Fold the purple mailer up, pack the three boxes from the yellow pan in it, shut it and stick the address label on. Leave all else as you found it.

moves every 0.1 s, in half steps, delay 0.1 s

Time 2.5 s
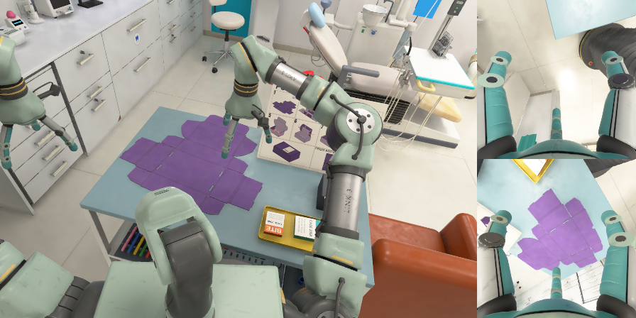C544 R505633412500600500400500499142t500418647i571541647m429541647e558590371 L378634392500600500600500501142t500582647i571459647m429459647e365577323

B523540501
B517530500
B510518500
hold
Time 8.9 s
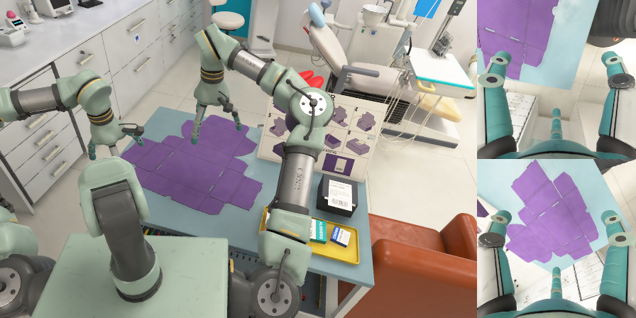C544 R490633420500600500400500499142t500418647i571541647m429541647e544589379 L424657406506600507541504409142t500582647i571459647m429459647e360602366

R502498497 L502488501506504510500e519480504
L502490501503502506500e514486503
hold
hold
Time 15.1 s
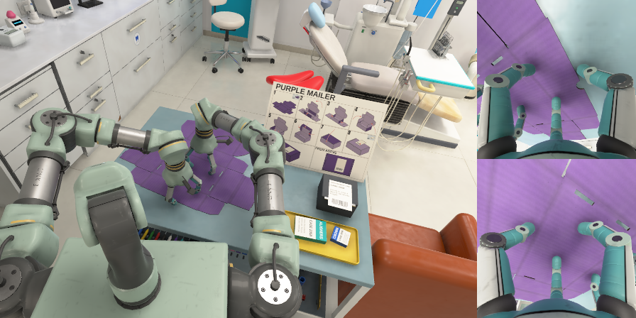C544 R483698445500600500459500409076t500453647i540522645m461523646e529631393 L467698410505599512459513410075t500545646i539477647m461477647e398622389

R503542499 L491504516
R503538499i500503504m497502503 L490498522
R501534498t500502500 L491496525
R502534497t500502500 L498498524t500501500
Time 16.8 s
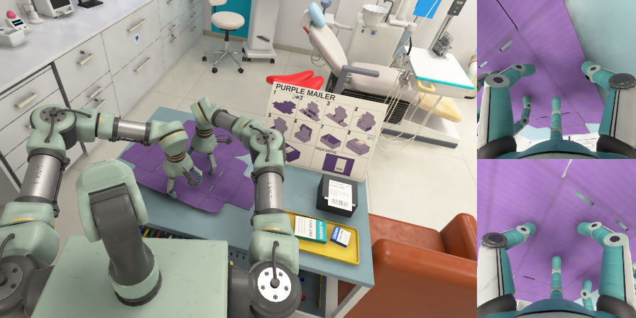C544 R483698445500600500460500409075t500455647i539523646m461523646e529630393 L467693416506599513460514409079t500552647i539477647m461477647e398619389

L506470517t500481497
L507470520t500480497
Ri502505502 L510470524t500479497
Rt500499500 L510474524t500479497
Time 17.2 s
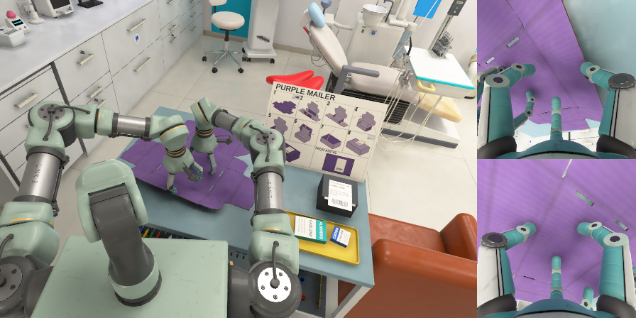C544 R483698445500600500460500409075t500454647i539523646m460523646e529630393 L467689417506599513460514409078t500550647i539477647m461477647e399616389

L509480521t500478497
Ri503505502 Lt500478496
Lt500478496
Rt500498500m494504502
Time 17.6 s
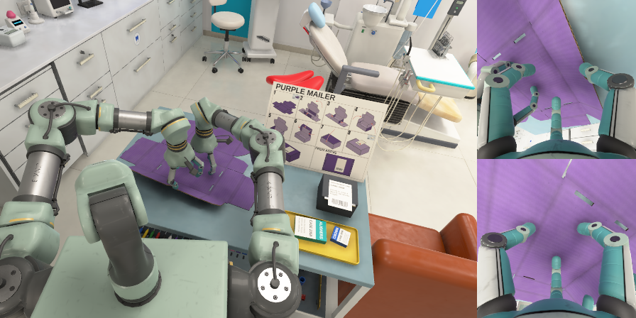C544 R483698445500600500460500408075t500454646i539523646m460523646e529630393 L468686418506599512460513409077t500548646i539477647m461477647e400614388

Lt500479496
hold
Rt500500501 L503500511
Rt500501500m493504502 L499492502t500479497
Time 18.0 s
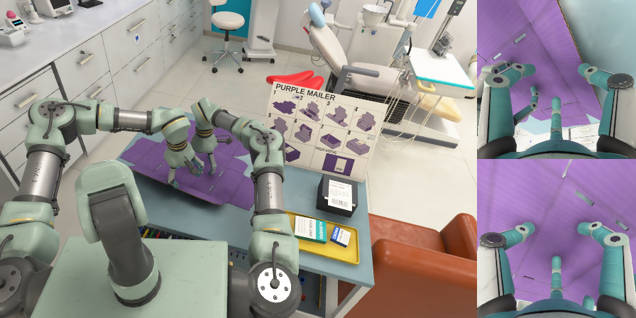C544 R483698445500600499460499408076t500453646i540523646m461523646e529630393 L468686418505599512460513409076t500547646i539477647m461477647e400614388

Ri503506502 L493484487
L489488475e472498493
Ri504505502 L484500463t500502501
L482516462t500516503
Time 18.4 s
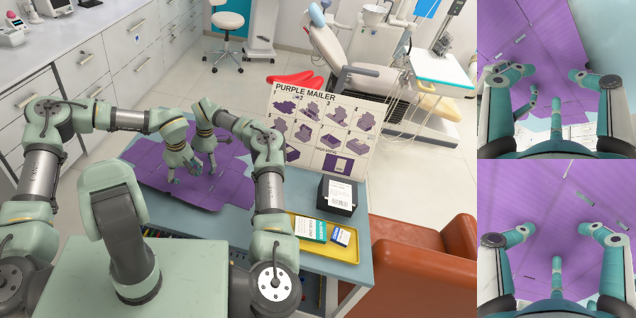C544 R483698445499600499460499408076t500454646i540524646m461524646e530630393 L467684416506599514460515410063t500527643i539477647m461477647e396614387

L485528466t500517503
L490542476t500511501
Ri504504503m492502502 L496548486
L499548497
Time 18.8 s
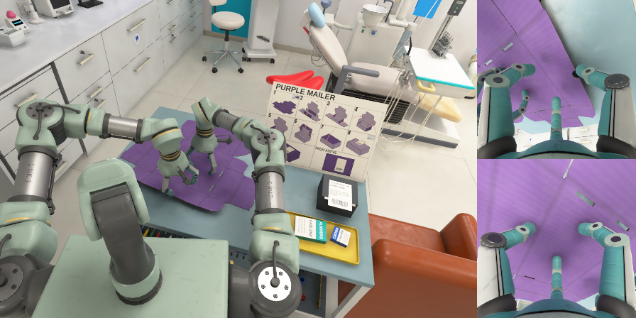C544 R483698445499600500460499408076t500454646i540524646m461524647e530630393 L464690410507599514460516410075t500545647i539477647m461477647e393617388

Ri504503503 L501540503
R500534496 L502526505
Rm492502501 L504512509
Ri505504502 L507502516
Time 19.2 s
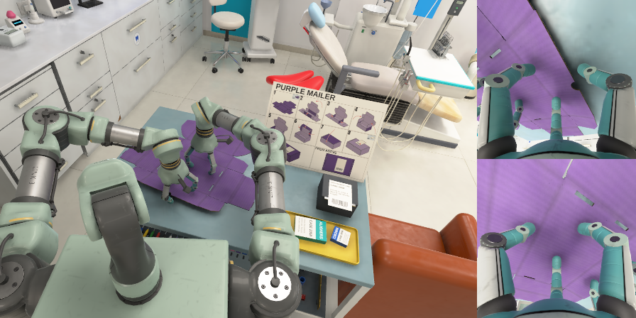C544 R483698445499600499460499409076t500454646i539523647m461523647e530630393 L464696410506599514460516410075t500546647i539477647m461477647e394621388

L510494524
L510486526
L510476526
L510470524
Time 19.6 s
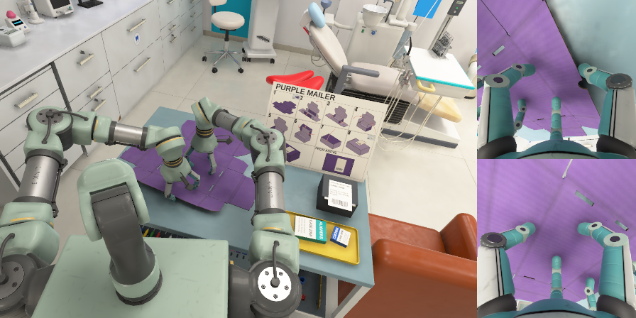C544 R483698445499600499460499409076t500454646i539523646m461523646e530630393 L466695414506599514460515410077t500548647i539477647m461477647e396620389

Rm491503501 L510466524
Ri506504502 L508466527501498498500t500494500
L503468531501496498500t500493500
L491478536501488498500t500492500
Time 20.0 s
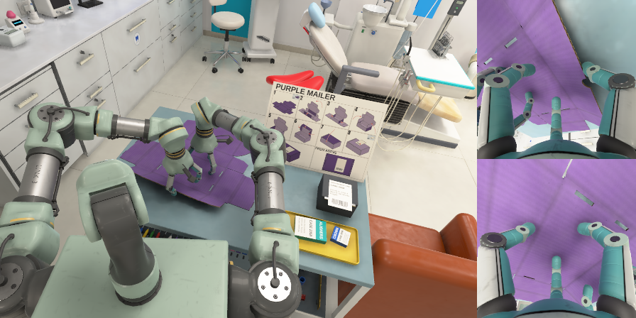C544 R483698445499600499460499408076t500454646i539523646m460523646e529630393 L467690417506599514461515409079t500551647i539477647m461477647e398617389

L480490537502478501500t500490499
Rt500500501i506505503 L467496539502472501500t500489499
L461496538500472500500t500490499
L454494536500474500500t500491499
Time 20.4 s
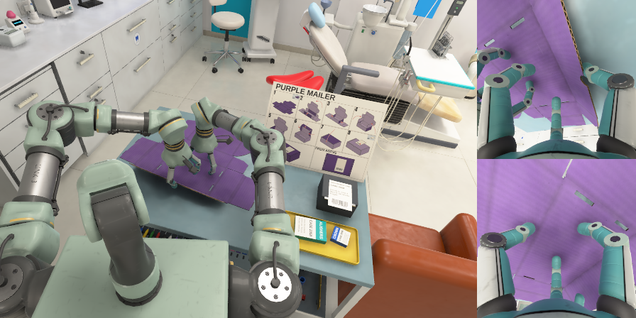C544 R483698445500600499460499408076t500454647i539523646m460523646e529630393 L463688423504599515473515405076t500547647i539477647m461477647e397617388

L454494534500474500500
Ri507505502 L450494532500474500500
Rm491503502 L447494534500474500500
L447492534499474502500
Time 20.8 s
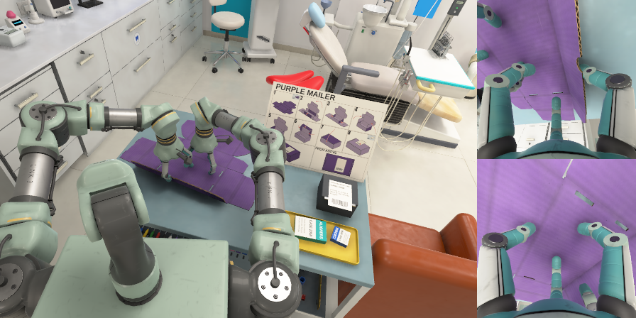C544 R483698445500600500460500408076t500454647i539523647m460523646e529630393 L455687428502599515489515402074t500544646i539477647m461477647e392617387

Rt500499500 L447492534497474501500t500495499
Ri507504502 L450492536497474501500
L453492540498474499500t500496500
Rt500499499 L456490542497472501500
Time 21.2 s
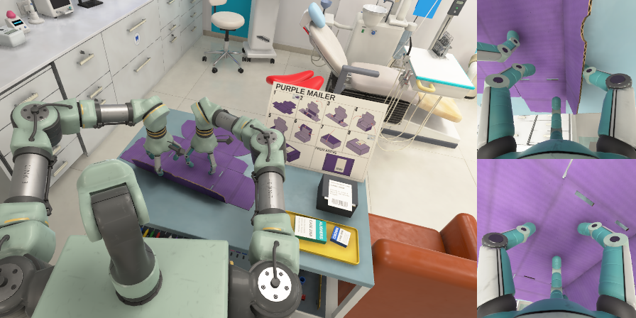C544 R483698445499600500460499409076t500454647i539523647m460523647e530630393 L446686434500599513505513401075t500545646i539477647m461477647e389617386

Ri508504502 L461490545497472501500
L480494548t500494499
L502500554
Rm490503501 L517510555502498501500
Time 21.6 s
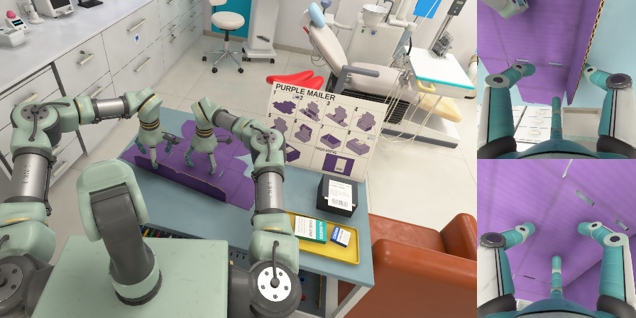C544 R483698445499600499460499409076t500453646i540523647m461523647e530630393 L440685441498599511519511402076t500547647i539477647m461477647e392617387

Ri507505502 L521518553
Rt500501501 L514518540t500493499
L509512525
Ri508505502 L498498503t500493499
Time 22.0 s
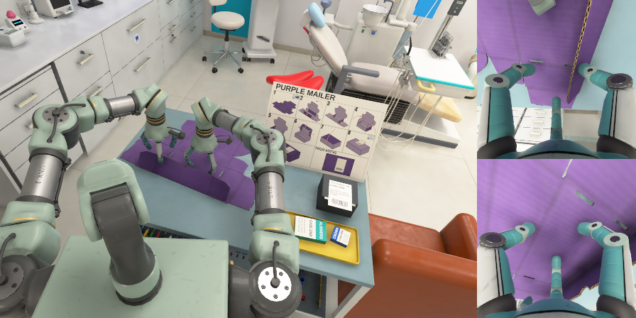C544 R483698445499600499460499409076t500454646i540523646m460523647e529630393 L443688449498599511519511402076t500546647i539477647m461477647e400620390

Rm490503501 L491488483
L483478465
L477472455
L468466450497496498500t500497500
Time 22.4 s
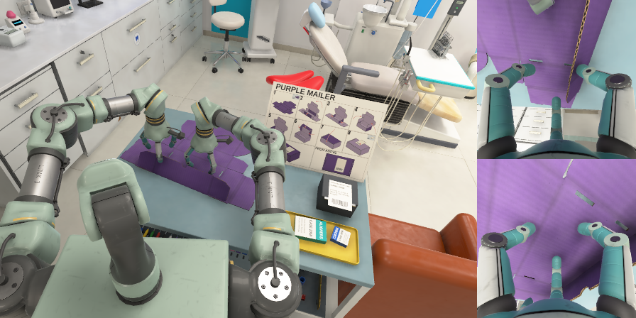C544 R483698445499600500460499409076t500454647i540523646m460523647e530630393 L442686446498599512519512403073t500543646i539477647m461477647e394617388

L459460450492494498500t500498500
L439458461488490498500t500500501
L416464474486490497500t500501500
Rt500499500 L395480487484490496500t500504500
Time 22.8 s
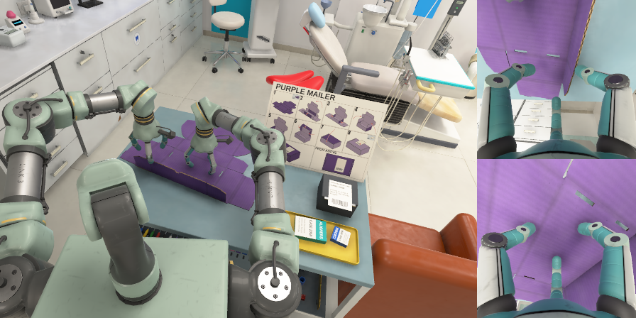C544 R483698445500600500460499409076t500454647i540523646m460523647e530630393 L433679438499600507523507403073t500542647i539477647m461477647e383612383

Ri509504502 L390494496486492497500t500504500
Rm489502501 L422502500
L463502500
Rt500500499
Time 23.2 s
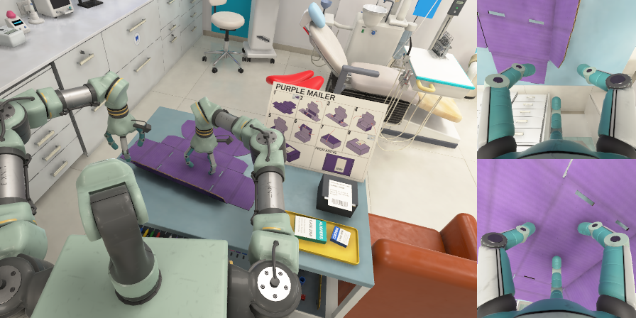C544 R483698445500600500460499409076t500454647i540523646m461523646e530630393 L416678436501600500527500404075t500545647i539477647m461477647e375612379

hold
hold
L502500501500498500500
Rt500500501 L502506501
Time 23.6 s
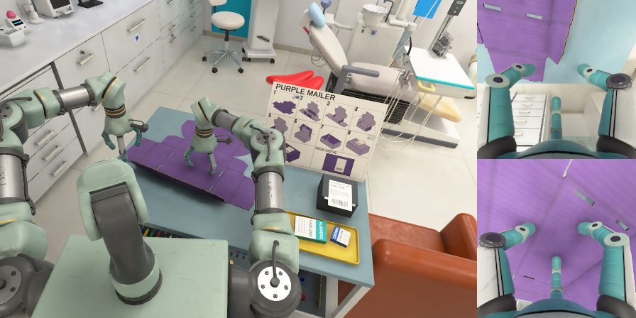C544 R483698445499600499460499408076t500454646i540523646m460523646e529630393 L416677436500600500527500404075t500546647i539477647m461477647e375612379

Ri508505502 L503542506
L507578513
L514586524
Rm489503501 L519564536
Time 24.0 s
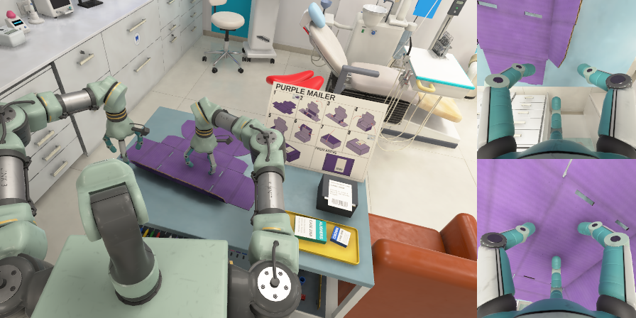C544 R483698445500600499460499408076t500454647i540523646m460523646e530630393 L417686438500600500528500404075t500546647i539477647m461477647e377619382

L521532544502496501500
L520514546502494501500
L519502545502490501500
L516500541500486500500
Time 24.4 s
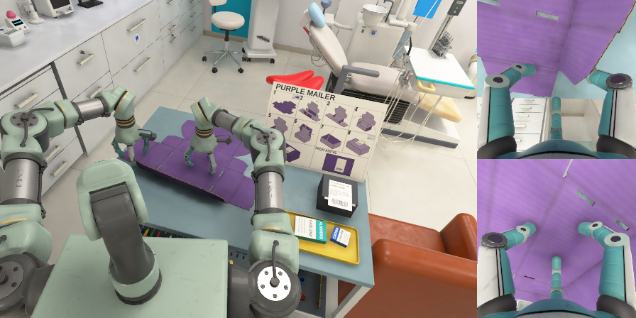C544 R483698445500600500460500408077t500454647i540523646m459523646e530630393 L420693445500600500530500405076t500546647i539477647m461477647e385623386

L513500535500478500500
L511500529500472500500
L510500524500468500500
Rt500499500m491503501 L510500519502466501500
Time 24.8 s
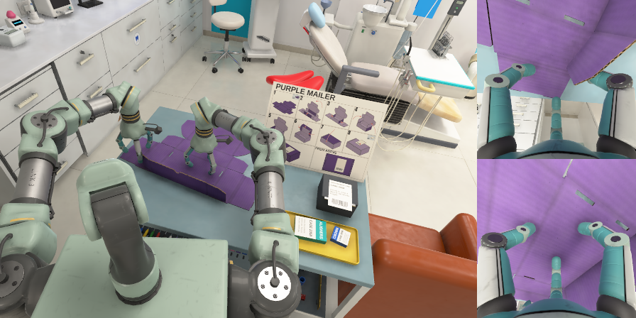C544 R483698445500600500460500408077t500454647i540523646m459523646e530630393 L422693451500600500544500410076t500547647i539477647m461477647e393625389

Rm491503502 L510500515502466501500
L511498509500466500500
Rm491502502 L513498505500466500500
L514498503500466500500
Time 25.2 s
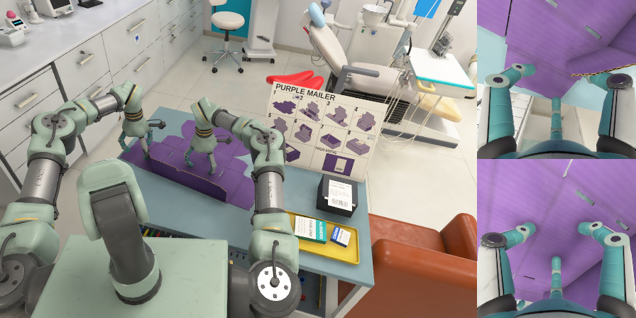C544 R483698445499600499460499408077t500454646i540523646m459523646e530630393 L424693454500600500562500421076t500546647i539477647m461477647e396625390

Ri507505503 L516500500499466502500
L516500495499466502500
Rm492503502 L516500493500466500500
L519500490500466500500
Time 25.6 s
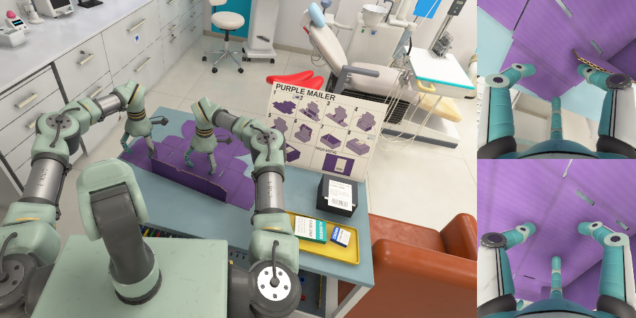C544 R483698445499600499460499408077t500454647i540523647m459523647e530630393 L426693454500600500577500436075t500545647i539477647m461477647e397625390

L517500491500466500500
L518500489499466502500t500501500
Ri507505502m492503501 L518500487500466500500
L519500483500466500500t500502500
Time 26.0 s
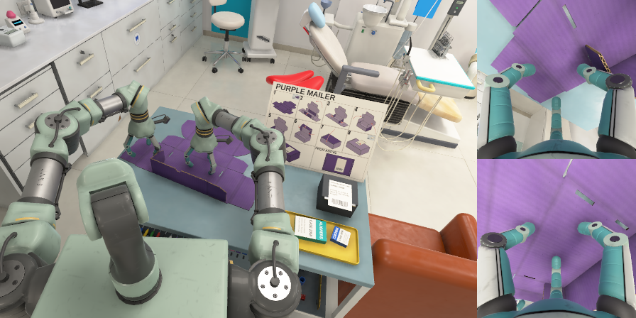C544 R483698445499600499460499409077t500454647i540523647m459523647e530630393 L429693452500600500589500454075t500545647i539477647m461477647e397625390

L518500480500468500500e491508500
L519498478499468502500
Rm493503501 L520500477499468502500
L519500474500466500500
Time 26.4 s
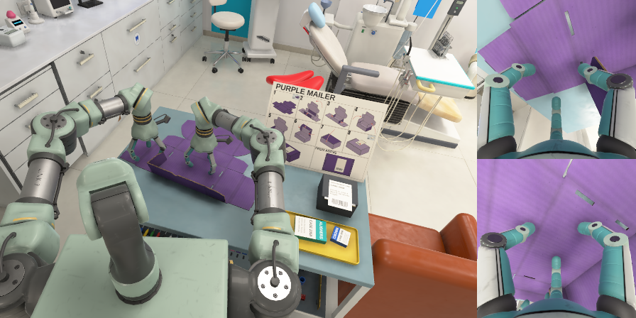C544 R483698445499600499460499409077t500454647i540523647m459523647e530630393 L432693449500600500596500473076t500546647i539477647m461477647e395625389

L517500473500466500500
Rt500501500 L517500470500466500500
L517500470500468500500
L518500469500468500500
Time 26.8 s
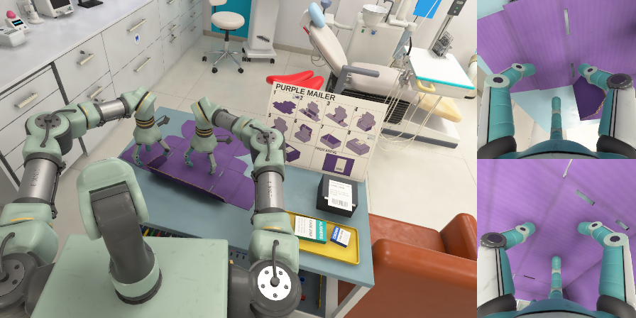C544 R483698445499600499460499409077t500454647i540523647m459523647e529630393 L435693443500600500600500495076t500546646i539477647m461477647e392625389

L518498464500474500500
Rm493503501 L519498458500480500500
L515498456t500500501
Ri507505501m494502501 L510500462
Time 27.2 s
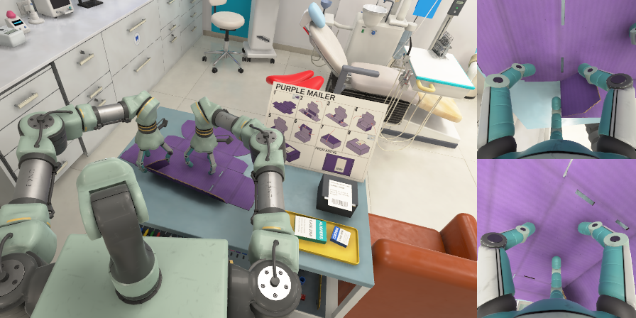C544 R483698445499600499460499409077t500454647i540523647m459523647e529630393 L438693437500600501599500510076t500546647i539477647m461477647e388625387

L507498479
L509496496
Ri506505502m494502501 L518492517
L528490532t500500499
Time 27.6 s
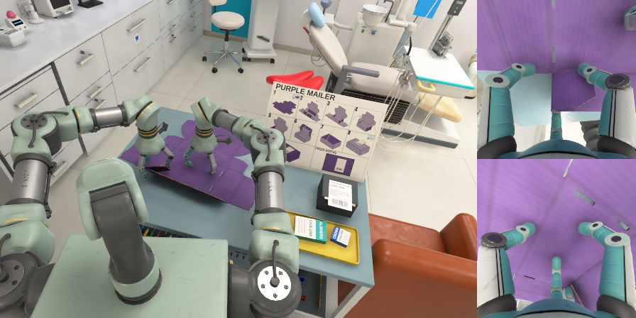C544 R483698445499600500460499409077t500454646i541523646m459523646e530630393 L440692433500600501599500511076t500546647i539477647m461477647e388624387

L532484541
L528472541
L517440523m501502500
L504414505
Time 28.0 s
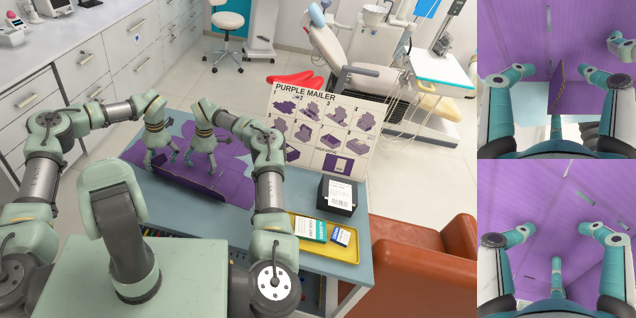C544 R483698445499600500460499408077t500454646i540524646m459524646e530630393 L445689440500600500599500511078t500546646i539477647m458475647e397622389

Rt500499501m495501502 L498426495m503503499
L498462495m503503499
Ri506504503 Lm501501500
hold
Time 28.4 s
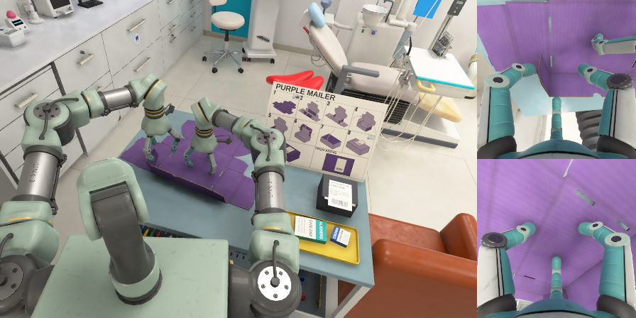C544 R483698445499600500460500408077t500454647i540523646m459523647e530630393 L445678439500600501599500511075t500546646i539477647m461478646e397616388

Ri505504503 Lm500499500
Rt500499500
Rm496501501
L499500502
L498502503
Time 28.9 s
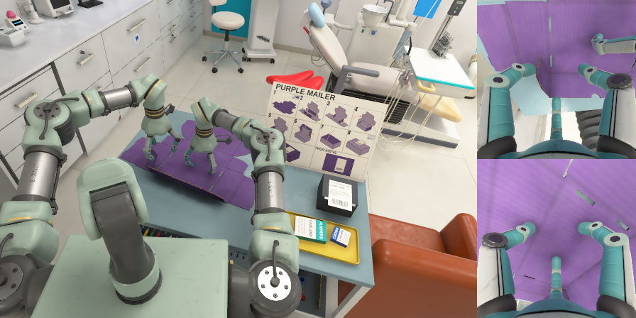C544 R483698445500600499460499408077t500454647i540523647m459523647e529630393 L445678440500600500599500511076t500546646i539477647m461477646e397616388

hold
Rt500500499
hold
hold
hold
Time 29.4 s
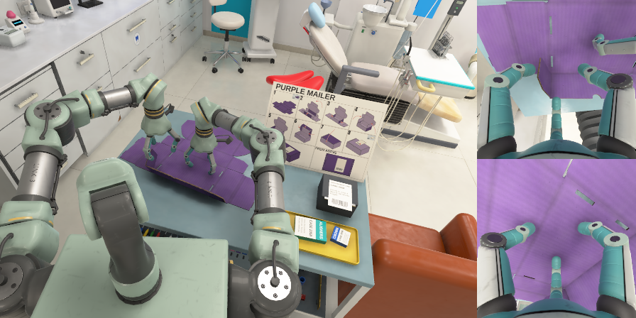C544 R483698445500600499460499408077t500454646i540523647m459523647e529630393 L444678440500600500599500511076t500546646i539477647m461477646e397616388

R500534496t500500501i505505502 L498498499500498500500 B500501498
R497534496503498499500m497502501 L497498498 B500502496
R495534497503496499500 L493500496500496500500 B501504493
R493534496503496499500 L491500495500496500500 B501505491
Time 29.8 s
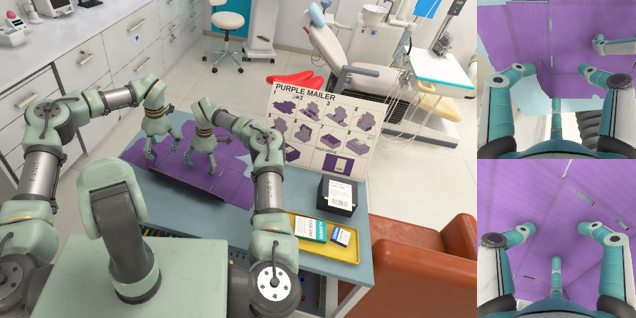C544 R483698445500600499460499409077t500454647i540523647m459523647e529630393 L445678440500600501599500511076t500546646i539477647m461477646e396616389

R490534497503496499500 L490500494498496499500 B501506489
R489534496503494499500t500499500 L485500494498494499500 B501507487
R486534497502492501500 L484498491500492500500 B501508485
R484534496502492501500i505504502m498500501 L483500490500492500500 B501509483
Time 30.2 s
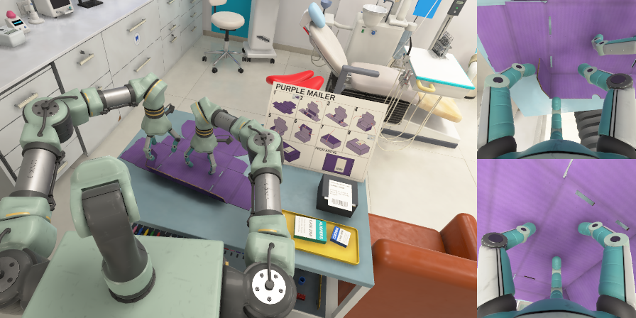C544 R483698445500600499460499409077t500454647i540524646m459524647e527630391 L445678440500600500599500511076t500546646i539477647m461477646e394616391

R481534496503492499500 L483498490500492500500 B501510482
R480534495503492499500 L480500491500492500500 B502511480
R479534497503490499500m499500501 L479500488500490500500 B502512479
R477534496502490501500 L477500487499490502500 B502512478
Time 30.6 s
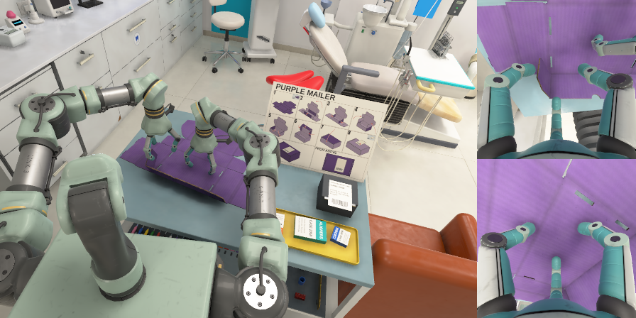C544 R483698445500600499459499409077t500454647i540523646m459523646e524630389 L445678440500600500599500511076t500546646i539477647m461477646e391616395

R476534498503490499500 L476498486499490502500 B501513477
R474534497503488499500t500499500m499500501 L476498486499490502500 B502513476
R474534497503488499500m500500501 L474500485500490500500 B502514475
R474534497502488501500 L473500487500488500500 B502514475
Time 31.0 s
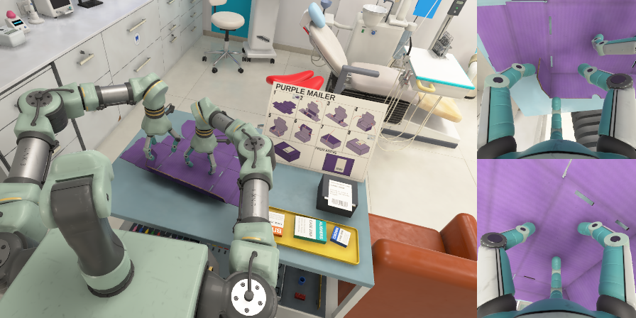C544 R483698445500600500459499409077t500454647i540523646m459523646e521630386 L445678440500600500599500511076t500546646i539477647m461477646e387615400

R474534497502488501500 L473500487500488500500 B502514475
R472534496503488499500 L474498485500488500500 B502513475
R474534497503488499500 L476500486500490500500 B502513475
R474534497502490501500 L478500486500490500500 B502513475
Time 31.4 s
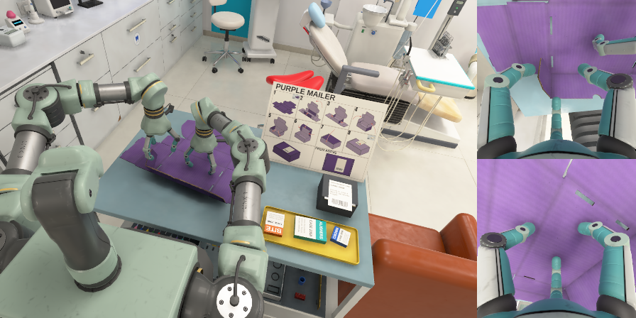C544 R483698445500600499459499409077t500454646i540523646m459523646e517631384 L445678440500600501599500511076t500546646i539477647m461477646e383616406

R477534496502490501500m501500502 L477500487500490500500 B502513476
R477534496503490499500 L477500487497490501500 B502513477
R480534495503490499500t500500501 L477498487497490501500 B502512479
R480534495503490499500 L479498488499490502500 B502511480
